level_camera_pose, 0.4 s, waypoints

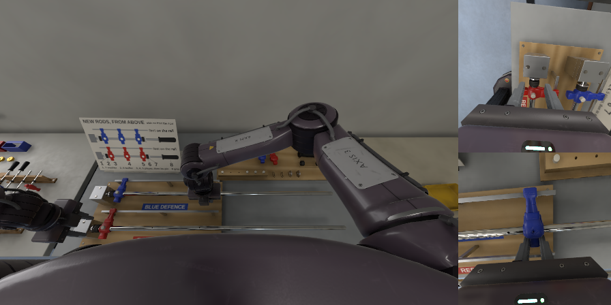R -84 632 195, 0 100 1, 100 0 1, 19. L -488 583 90, 1 100 0, 0 0 100, 40. Base. Head 0 56. Camera 712, 0 83 56, 100 0 0
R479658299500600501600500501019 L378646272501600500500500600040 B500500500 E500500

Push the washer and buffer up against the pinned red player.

R479658299500600501600500501011 L378657272500600500500500600040
